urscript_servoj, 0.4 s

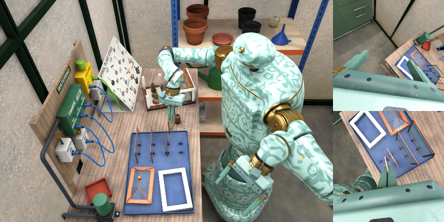R joints 89 43 -70 127 -130 101 1, 431 -94 206, 23 32 -92, 77 -64 -3, 2. L joints 20 85 31 128 125 -120 -88, 416 432 363, 63 9 -77, 27 -96 11, 110. Torso joints 296. Base. Camera 708 756 1154, -20 -67 -71, -94 34 -5
servoj([1.5595, 0.7518, -1.2300, 2.2219, -2.2739, 1.7604, 0.0214]) # right
rq_move(251) # right
servoj([0.3405, 1.4833, 0.5414, 2.2279, 2.1762, -2.1007, -1.5397]) # left
rq_move(0) # left
set_torso([0.296])
set_base([0.000, 0.000, 0.0000])

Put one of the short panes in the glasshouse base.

servoj([1.5784, 0.9334, -1.1866, 2.2526, -2.2991, 1.8179, 0.1387]) # right
rq_move(254) # right
servoj([0.3406, 1.4849, 0.5411, 2.2283, 2.1765, -2.1000, -1.5389]) # left
set_base([0.000, 0.000, 0.0002])
